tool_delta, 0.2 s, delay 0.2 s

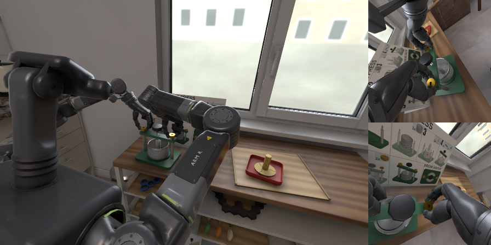R -45 383 676, -1 100 0, 82 1 58, 21, tips 15 28 124, 24 64 125, 6 66 125, -10 40 58, -22 41 52. L -189 383 736, 0 100 1, -99 0 11, 21, tips 17 -29 124, 25 -66 125, 6 -65 125, -10 -41 58, -21 -39 53. Base. Camera 539, 1 43 90, 100 -3 0

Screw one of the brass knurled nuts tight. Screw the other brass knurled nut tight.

R499499499499500515485t502515496i498492497m500493497r500502499l500500499 L501499499501501516486t496493498i498505498m501504499r500499498l500499499 B500500500
